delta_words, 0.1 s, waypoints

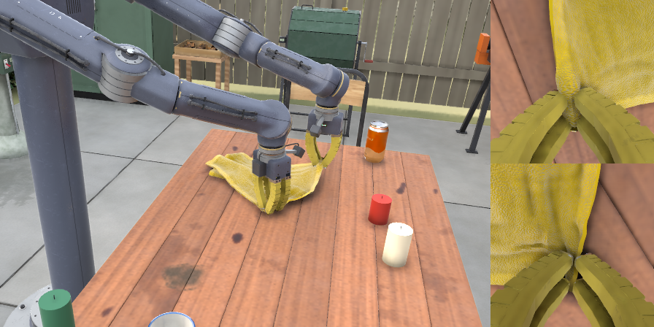R 91 623 1031, 5 100 0, 55 -3 -83, 2. L 243 585 1229, 1 100 -1, -95 1 33, 2. Camera 1370, 2 44 90, 100 -4 0

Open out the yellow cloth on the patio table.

R up 25 tipaway 0 close 1 L right 0 tipaway 0 close 1
